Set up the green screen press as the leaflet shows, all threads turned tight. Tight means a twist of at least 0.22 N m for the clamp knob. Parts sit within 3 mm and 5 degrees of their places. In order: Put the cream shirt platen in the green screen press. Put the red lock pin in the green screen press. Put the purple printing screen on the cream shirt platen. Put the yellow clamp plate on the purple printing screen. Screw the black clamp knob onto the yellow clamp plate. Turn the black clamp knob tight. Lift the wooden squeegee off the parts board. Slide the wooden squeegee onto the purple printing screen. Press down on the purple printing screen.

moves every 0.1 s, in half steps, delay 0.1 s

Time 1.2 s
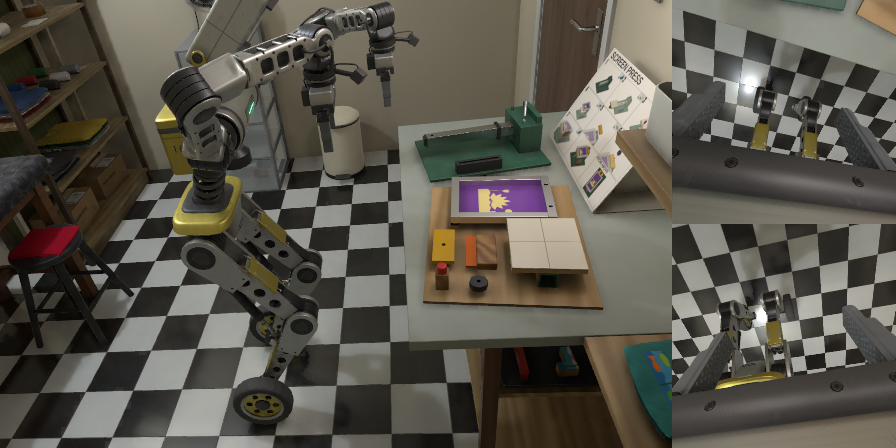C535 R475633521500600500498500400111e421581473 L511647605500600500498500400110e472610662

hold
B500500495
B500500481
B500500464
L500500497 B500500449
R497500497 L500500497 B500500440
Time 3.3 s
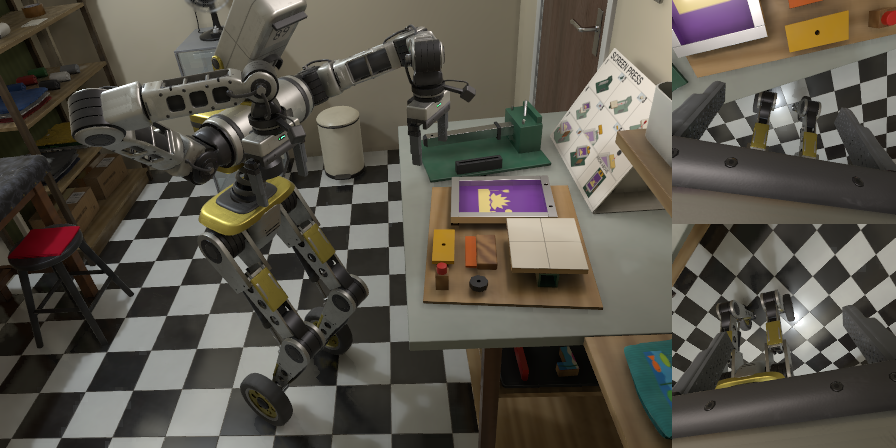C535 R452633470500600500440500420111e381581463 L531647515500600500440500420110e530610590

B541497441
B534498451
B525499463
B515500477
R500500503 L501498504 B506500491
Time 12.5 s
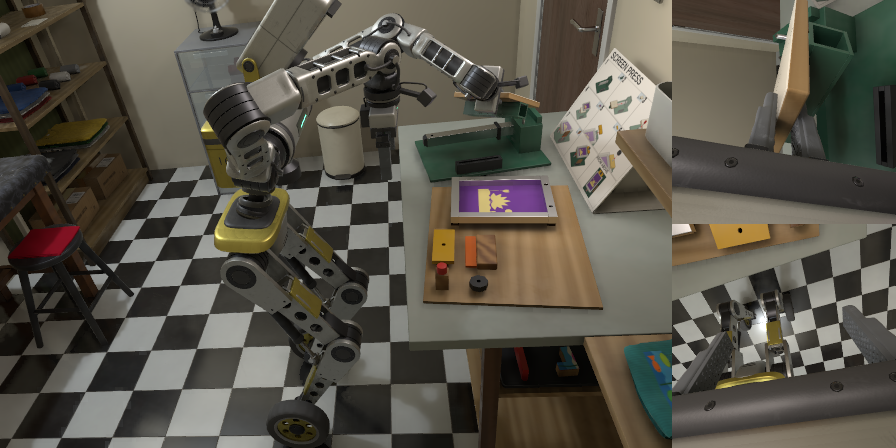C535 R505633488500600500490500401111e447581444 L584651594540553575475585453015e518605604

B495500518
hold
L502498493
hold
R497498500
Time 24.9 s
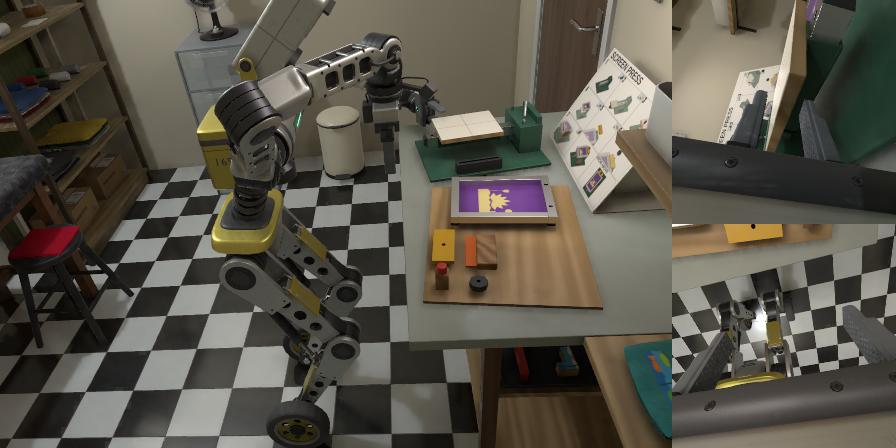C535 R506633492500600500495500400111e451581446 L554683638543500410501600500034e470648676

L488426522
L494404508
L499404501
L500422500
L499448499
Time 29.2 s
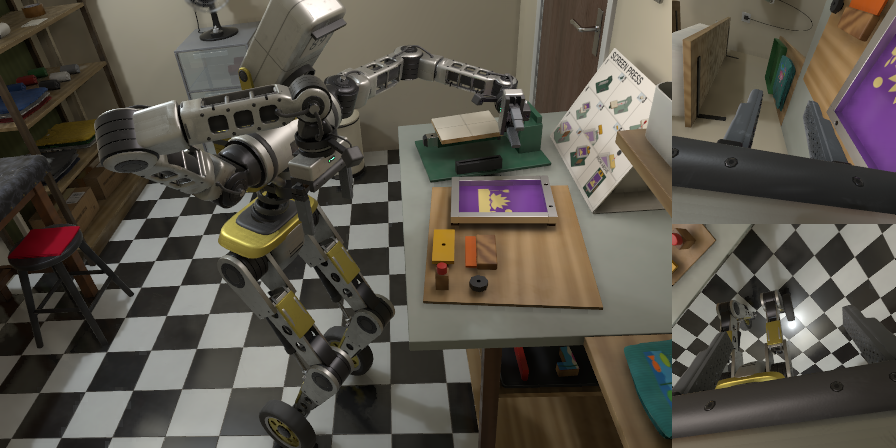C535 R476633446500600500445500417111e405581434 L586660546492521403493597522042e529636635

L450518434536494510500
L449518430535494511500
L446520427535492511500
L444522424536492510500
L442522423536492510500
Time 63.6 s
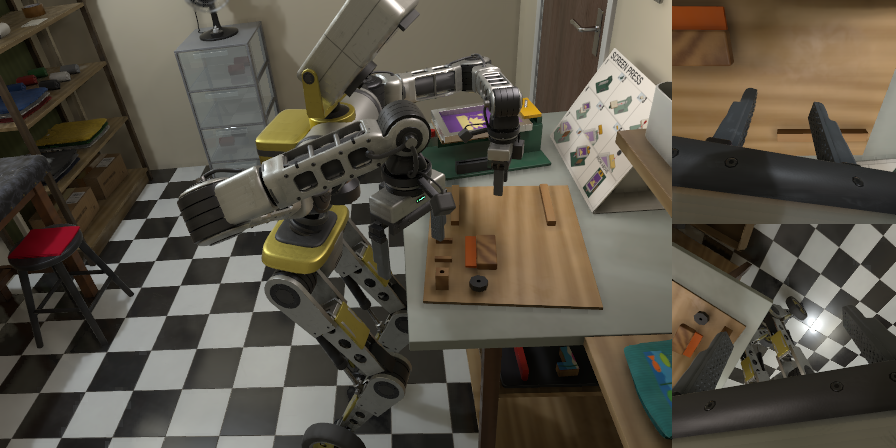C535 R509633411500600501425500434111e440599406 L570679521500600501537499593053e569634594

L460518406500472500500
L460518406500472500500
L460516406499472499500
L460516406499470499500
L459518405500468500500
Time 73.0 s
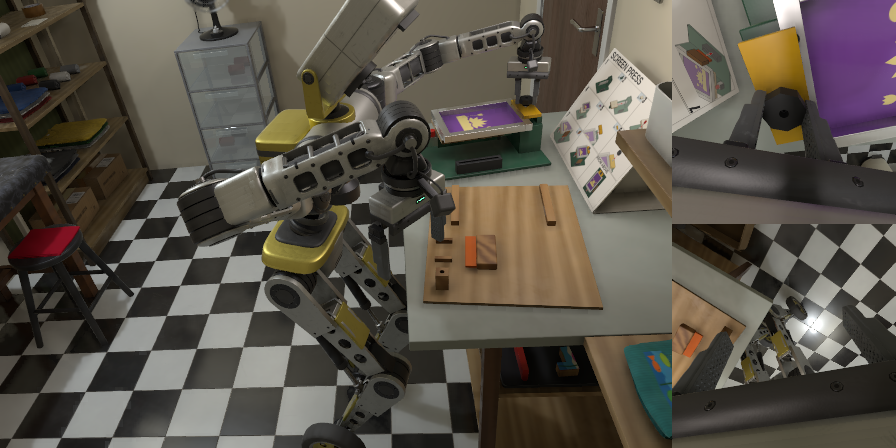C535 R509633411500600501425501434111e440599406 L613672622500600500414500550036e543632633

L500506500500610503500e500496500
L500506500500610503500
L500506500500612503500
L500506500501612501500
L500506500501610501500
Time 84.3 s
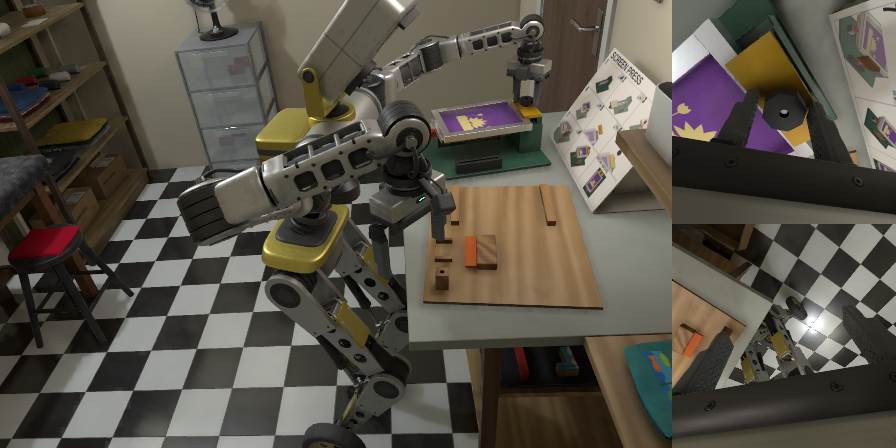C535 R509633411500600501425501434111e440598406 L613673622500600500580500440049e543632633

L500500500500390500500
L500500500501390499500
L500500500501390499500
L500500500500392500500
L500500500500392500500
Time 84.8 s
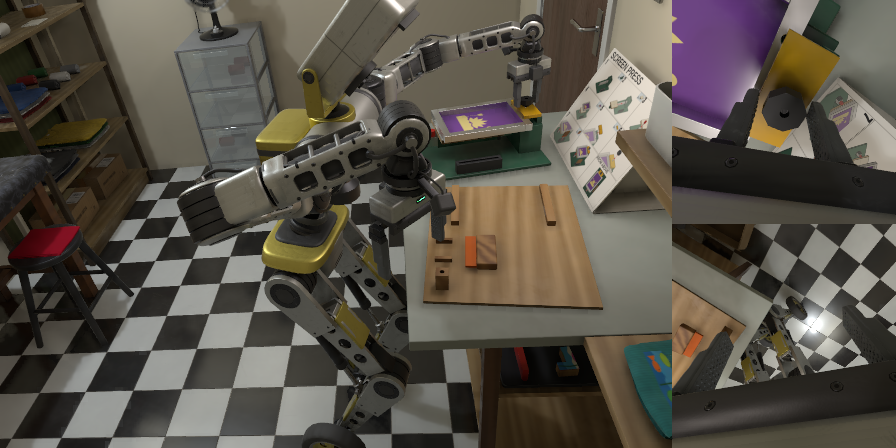C535 R509633411500600501425501434111e440598406 L613673622500600500592500540049e543632633

L500500500500390500500
L500500500500390500500
L500500500500390500500
L500500500500390500500
L500500500500390500500
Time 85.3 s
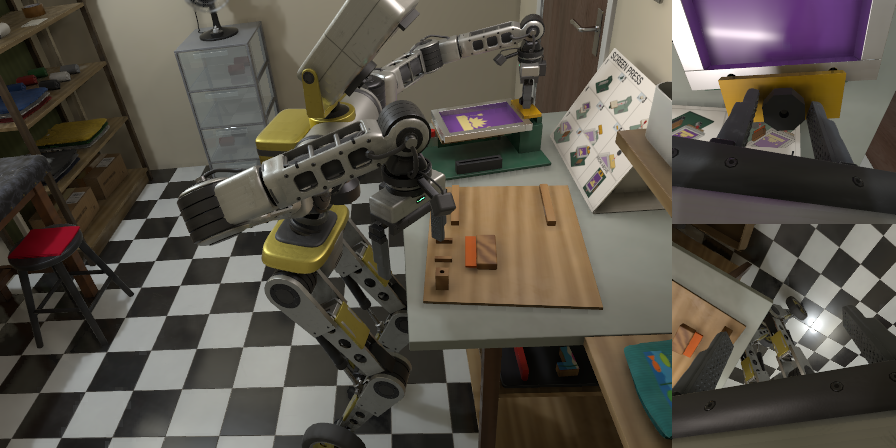C535 R509633411500600501425501434111e440598406 L613673622500600500512500599049e543632633

Re499500501 L500500500500392500500e499494501
L500500500500392500500
L500500500501390499500
L500500500501390501500
L500500500500390500500
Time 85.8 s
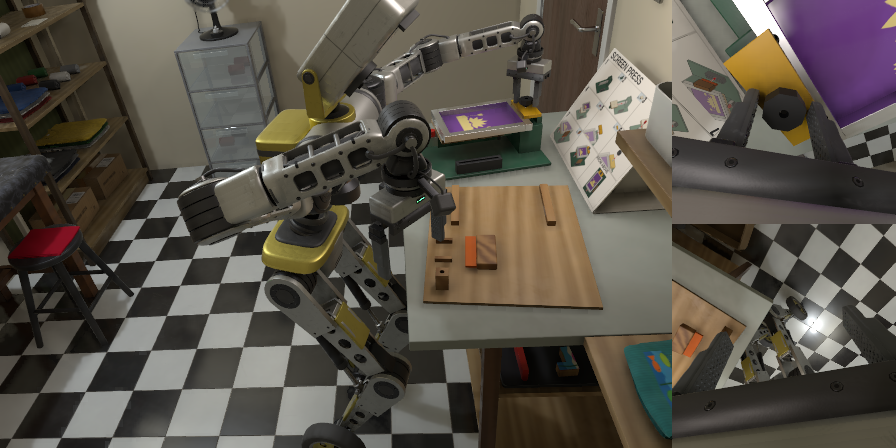C535 R509633411500600501425501434111e440598406 L613673622500600500420500560049e543632633

L500500500500390500500
L499500501500390500500
L500500500500392500500
L500500500500392500500
L500500500500412500500
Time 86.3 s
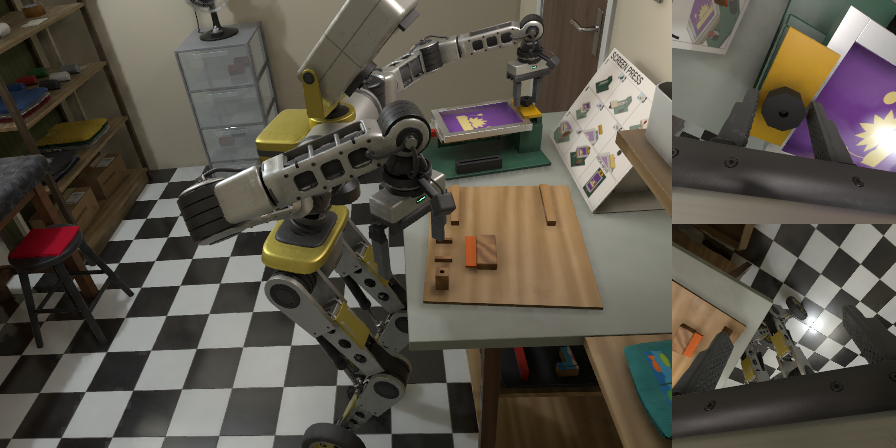C535 R509633411500600501425501434111e440598406 L613673622500600500408500461049e543632633

L500500500501448501500
L500500500500478500500
L500500500500494500500
hold
hold
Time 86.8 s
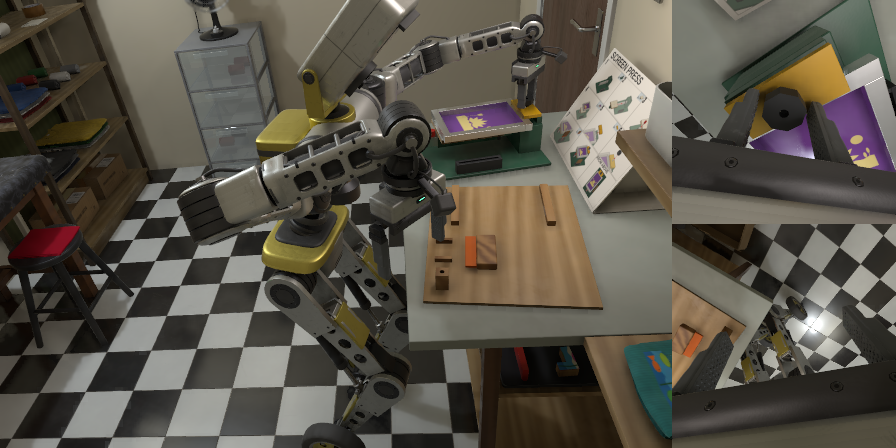C535 R509633411500600501425501434111e440598406 L613673622500600500434500425049e543633633

L500500500500500500460
L500500500500500500460
L500500500500500500464
hold
L500500500500526500500
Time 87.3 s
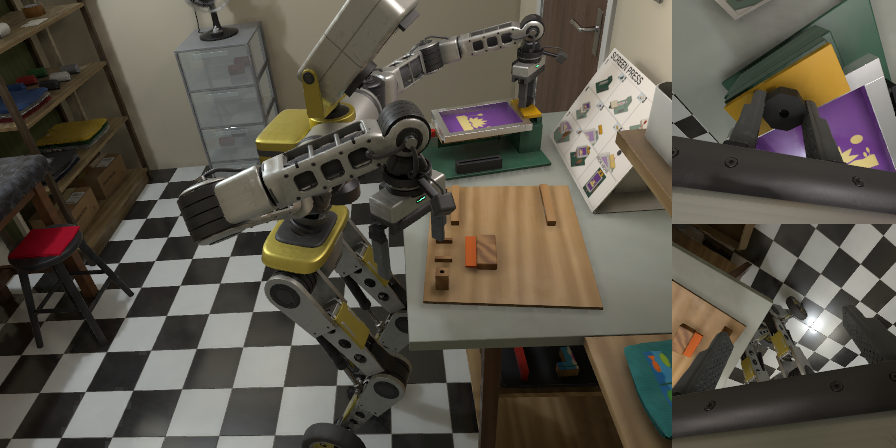C535 R509633411500600501425501434111e440598406 L613673622500600500434500425036e543633633

L500500500500570500500
Re500500500 L500500500500600500500e499492501
L500500500500608500500
L499500499499610501500
L499500499499610501500
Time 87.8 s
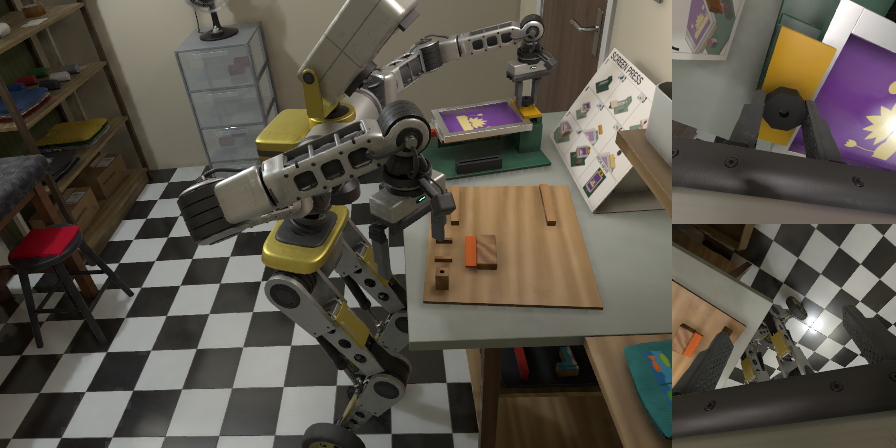C535 R509633411500600501425501434111e440598406 L613673622500600501400500491036e543632633

L499500499499610501500
L499500499499610501500
L499500499499610501500
L499500499499608501500
L499500499499608501500
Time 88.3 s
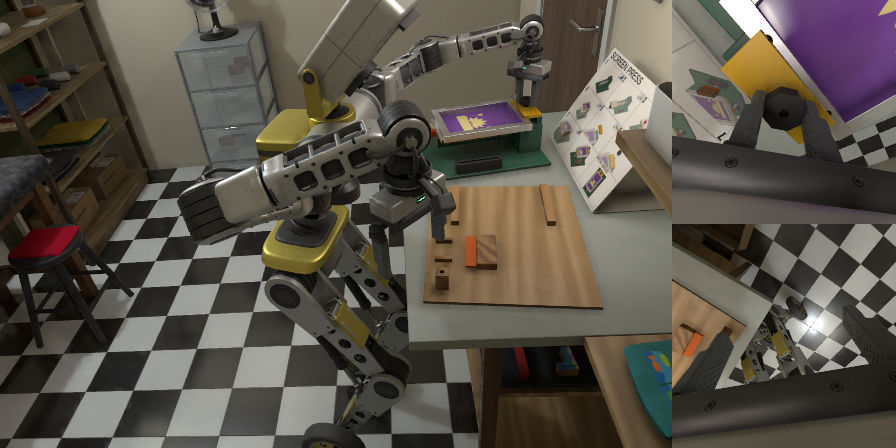C535 R509633411500600501425501434111e440598406 L613673622500600500443500582036e543632633

L499500499500610503500
L499500499500610503500
L497498500500610503500
Re500500500 L497498500500610503500e500492500
L497498500501610501500
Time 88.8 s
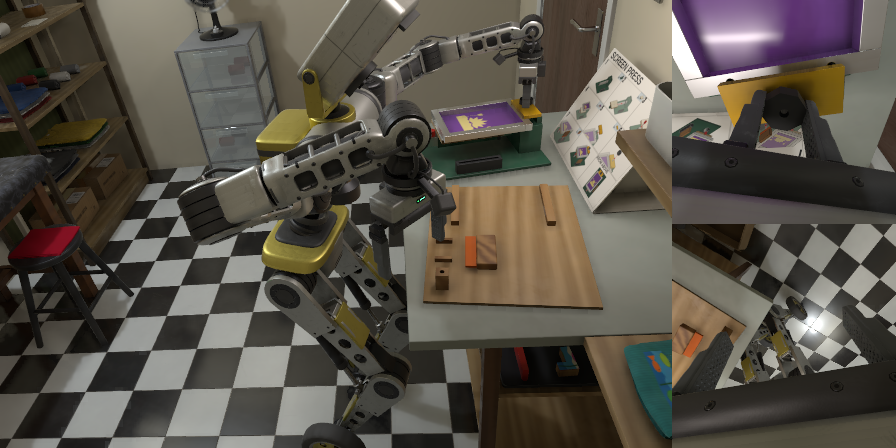C535 R509633411500600501425501434111e440598406 L613673622500600500542500591036e543632633

L499498501501610501500
L499498501501610501500
L499498501501608501500
L499498501501608501500
L499498501501610501500
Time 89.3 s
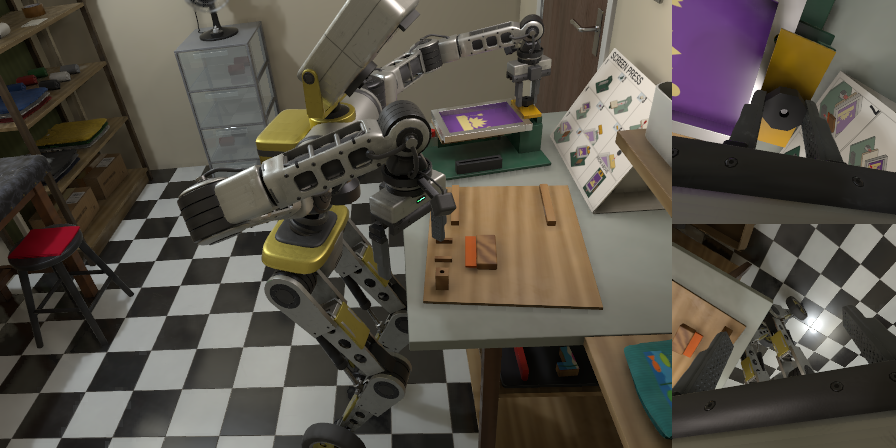C535 R509633411500600501425501434111e440598406 L613673622500600500600500510036e543632633

L500498500501610501500
L500498500501610501500
L500498500501610501500
L500498500500610500500
L500498500500610500500
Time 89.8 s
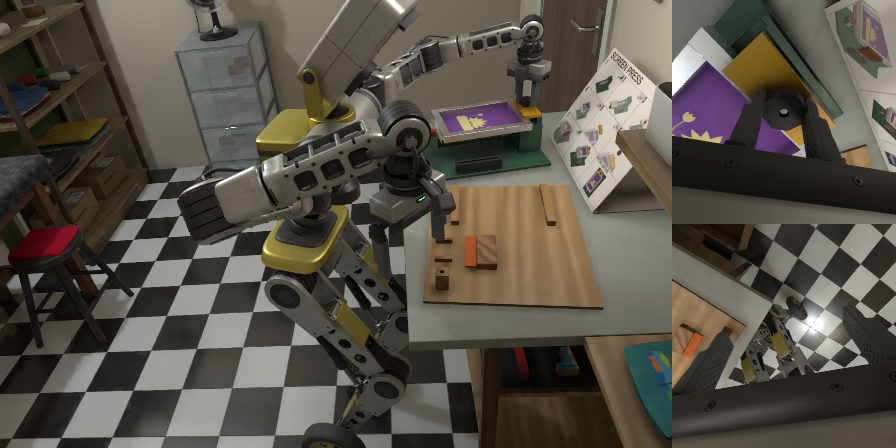C535 R509633411500600501425501434111e440598406 L613673622500600500558500419036e543632633

L500498500500588500500
L500498500500550500500e499494499
L500498500500522500500
hold
hold
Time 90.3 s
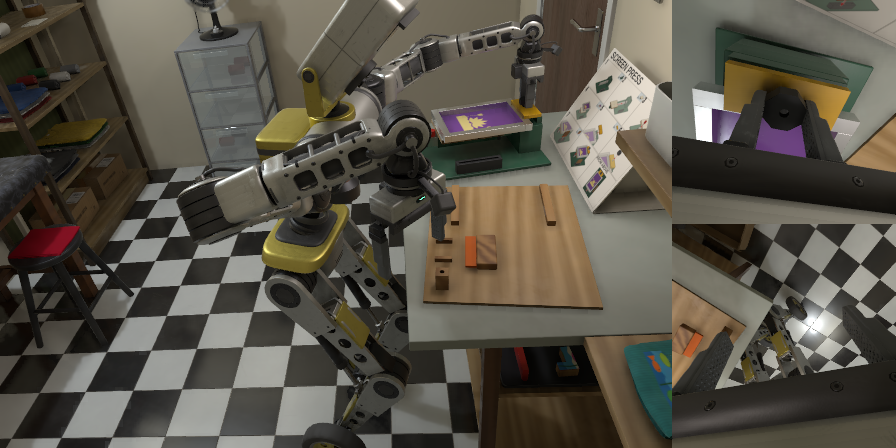C535 R509633411500600501425501434111e440598406 L613673622500600500507500400036e543631633

hold
L500498500500500500513
hold
hold
hold
L500500500500474500500
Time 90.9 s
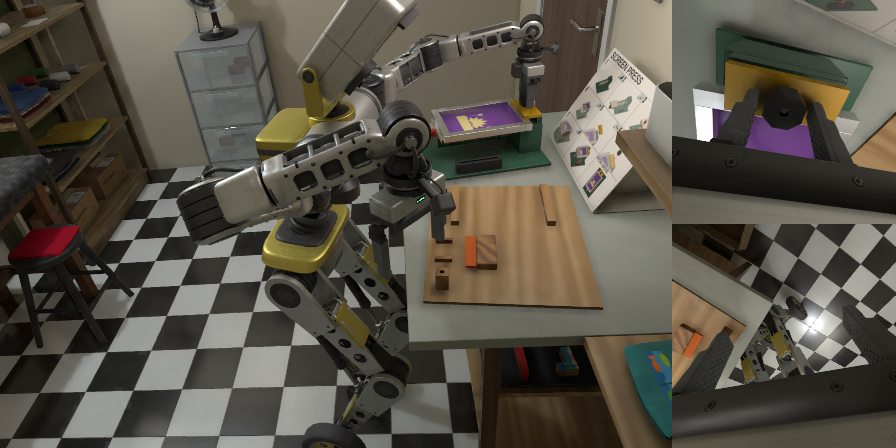C535 R509633411500600501425501434111e440598406 L613673622500600500506500400049e543631633

L500500500500430500500
L500500500501402501500
L500500500501392501500
L500500500501390499500
L500500500501390499500
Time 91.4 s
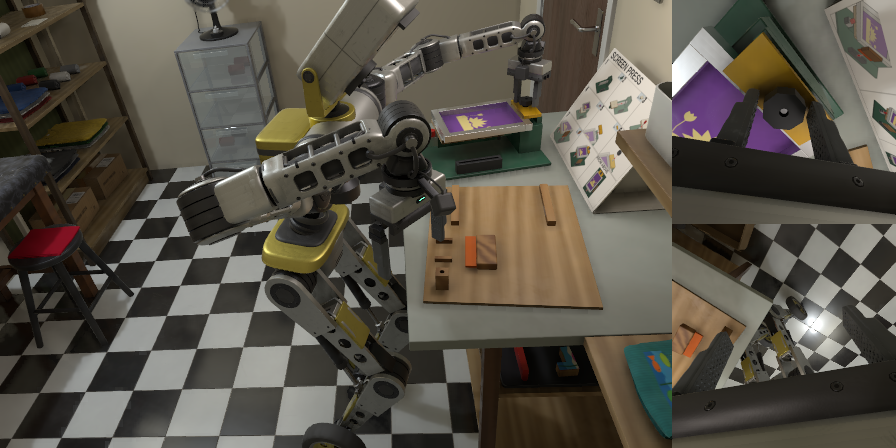C535 R509633411500600501425501434111e440598406 L613673622499600500574501433049e543632633

L500502500500390500500
L500502500500392500500
Re501500501 L500500500500392500500e499494501
L500498500501390499500
L500498500501390499500
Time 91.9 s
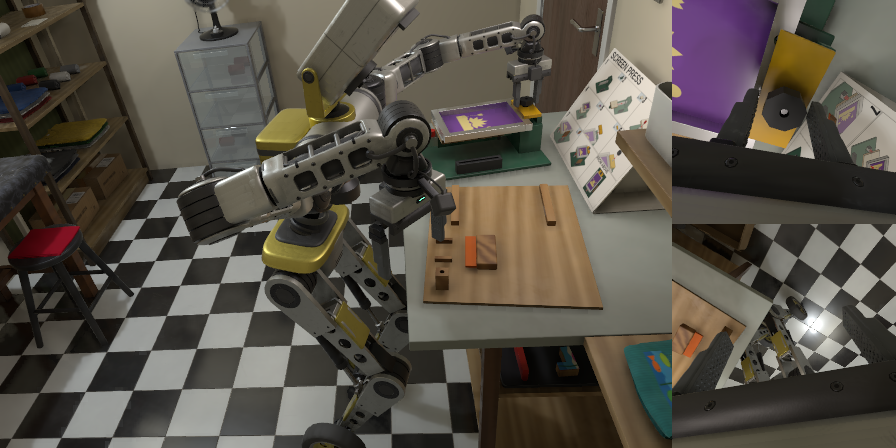C535 R509633411500600501425501434111e440598406 L613673622499600500595501530049e543632633

L500500500500390500500
L500500500500390500500
L500500500500392500500
L500502500500392500500
L500500500501390499500
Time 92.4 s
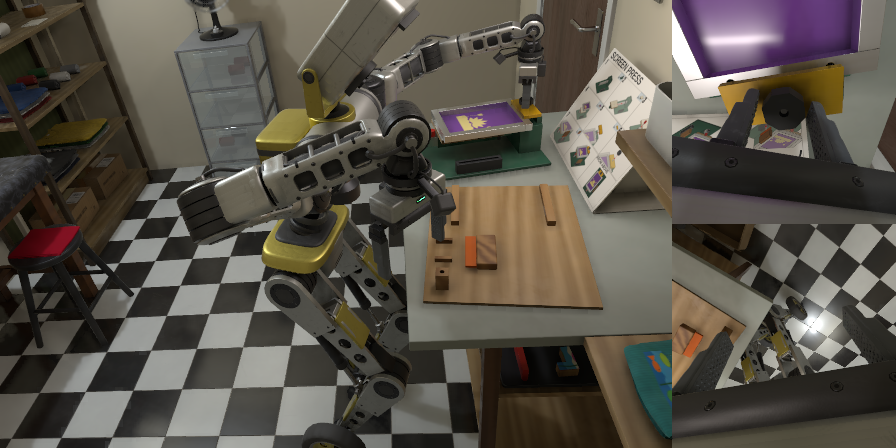C535 R509633411500600501425501434111e440598406 L613673622499600500522500597049e543632633

L500500500501390499500
L500500500500390500500
Re499500501 L500500500500390500500e500494500
L500500500500390500500
L500500500500392500500
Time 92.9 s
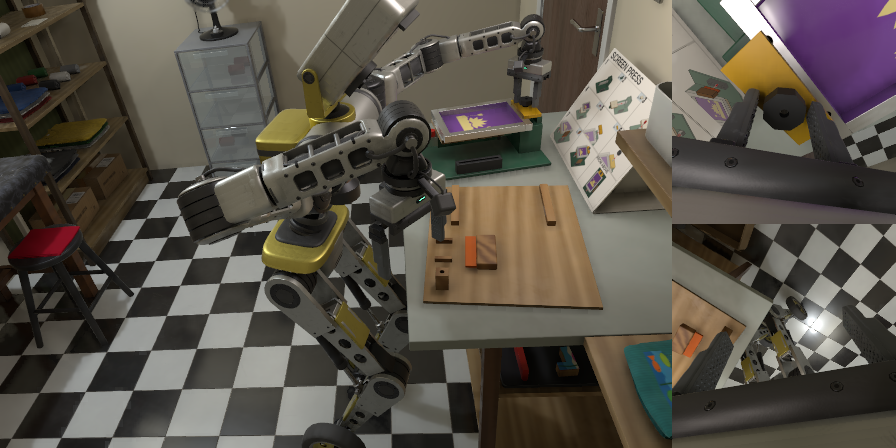C535 R509633411500600501425501434111e440598406 L613673622500600500427500568049e543632633

L500500500500392500500
L500500500500390500500
L500500500500390500500
L500500500501390501500
L500500500501390501500
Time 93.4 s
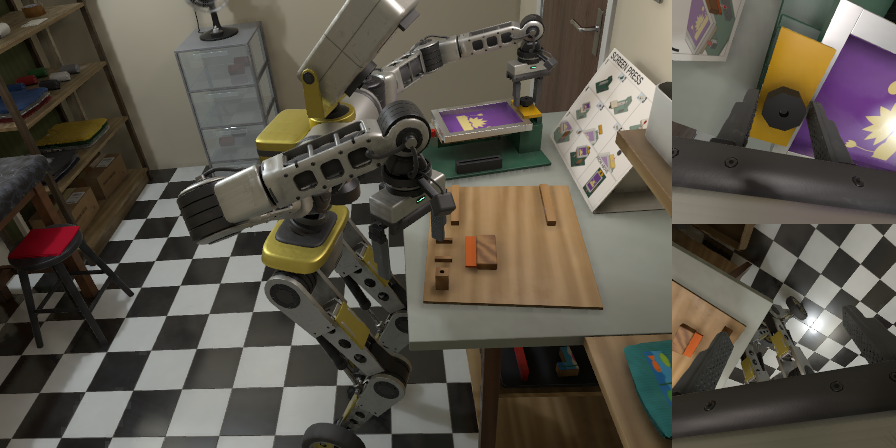C535 R509633411500600501425501434111e440598406 L613673622500600500404500471049e543632633

L500500500500412500500
L500500500500450500500
L500500500500480500500
L499500499500494500500
hold
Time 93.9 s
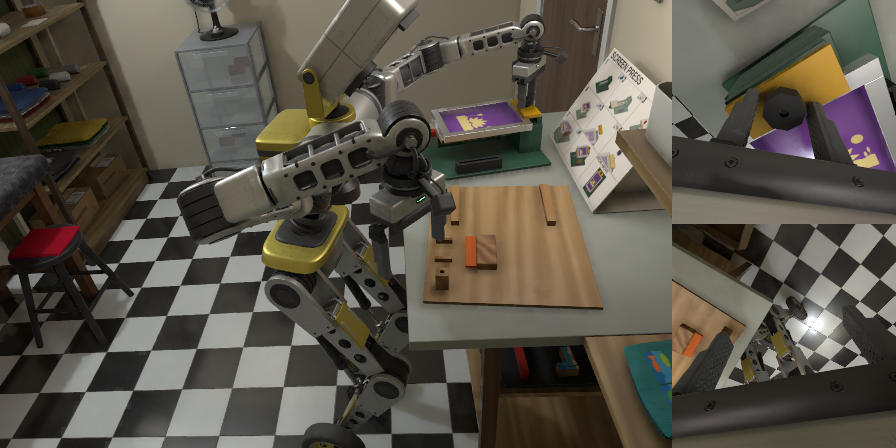C535 R509633411500600501425501434111e440598406 L613673622499600500434500425049e544632633

hold
L501500501500500500460
L501500501500500500460
L500500500500500500460
L500500500500500500490
L500500500500526500490
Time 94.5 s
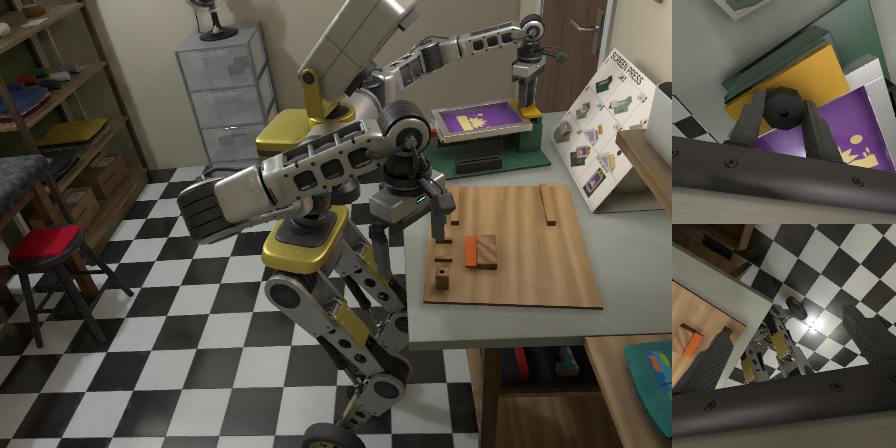C535 R509633411500600501425501434111e440598406 L613673622499600500434500425036e543633633

L500500500500570500490
L500500500500600500500
Re500500500 L500500500500608500500e497492503
L500500500500608500500
L500500500500610500500
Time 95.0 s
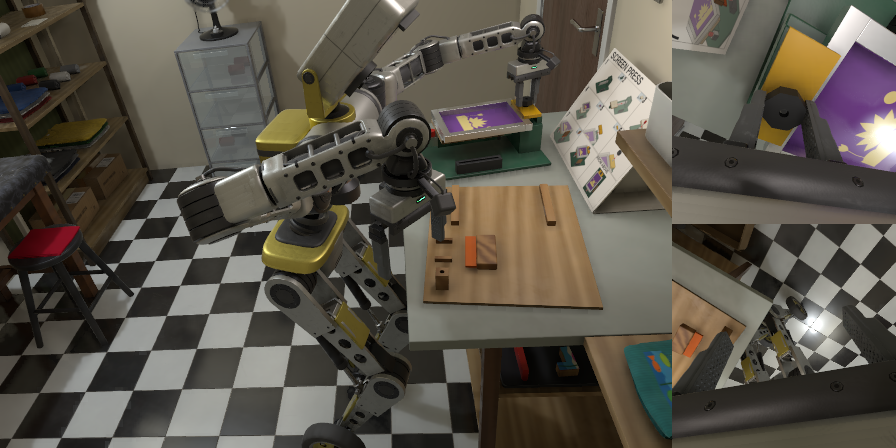C535 R509633411500600501425501434111e440598406 L613673622500600500402500481036e543632633

L500500500500610500500
L500500500499610501500
L499500499499610501500
L499500499499610501500
L499500499499610501500
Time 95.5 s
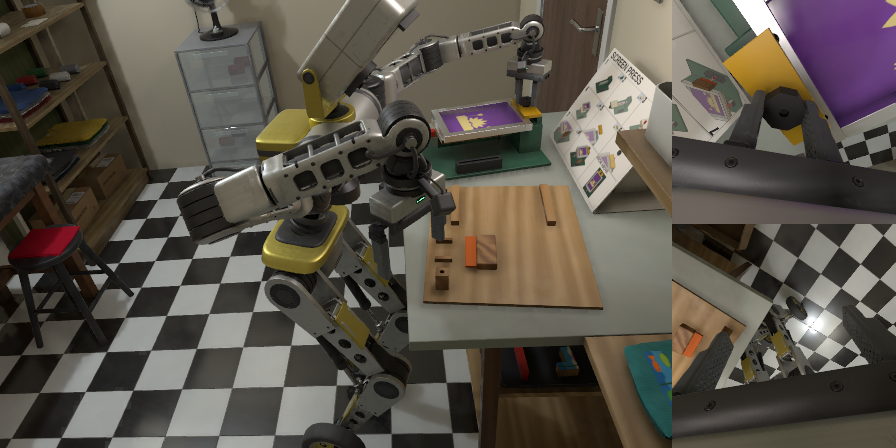C535 R509633411500600501425501434111e440598406 L613673622500600501434500575036e543632633

L499500499499610501500
L500498500499610501500
L500498500500608503500
L500498500500608503500
L499498499500610503500
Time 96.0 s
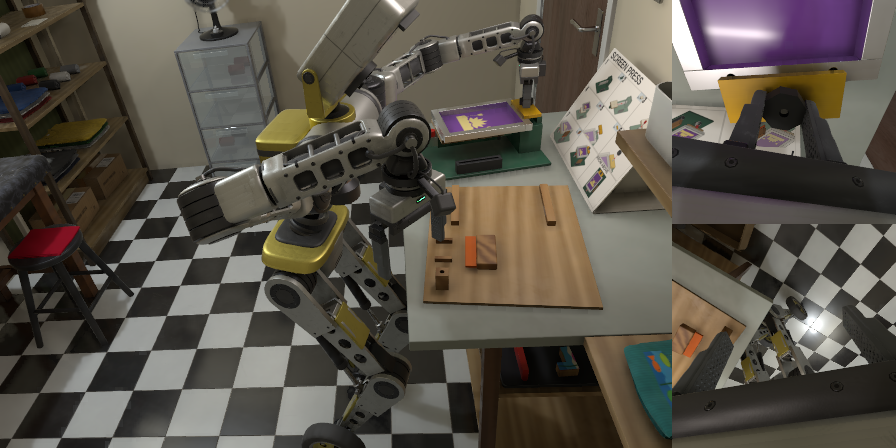C535 R509633411500600501425501434111e440598406 L613673622500600500532500595036e543632633

Re500500500 L500498500500610503500e501492499
L500498500500610503500
L500498500501610501500
L500498500501610501500
L500498500501610501500
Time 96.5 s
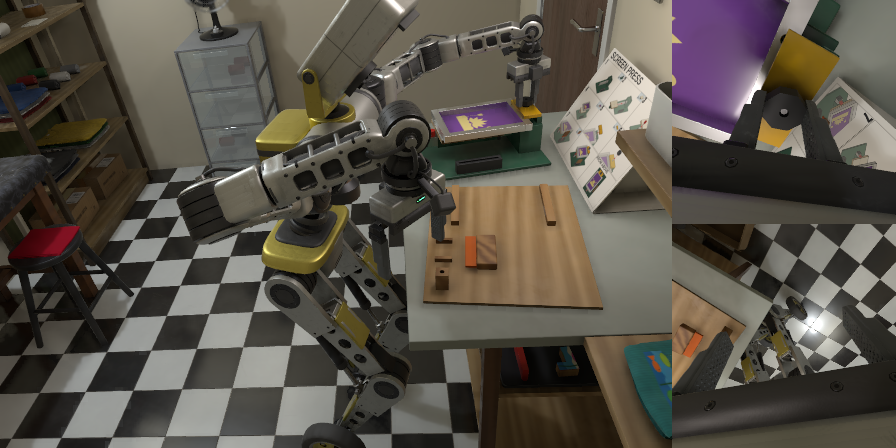C535 R509633411500600501425501434111e440598406 L613673622500600500598500520036e543631633

L500498500501610501500
L500498500501610501500
L500498500501610501500
L500498500501608501500
L500498500501608501500
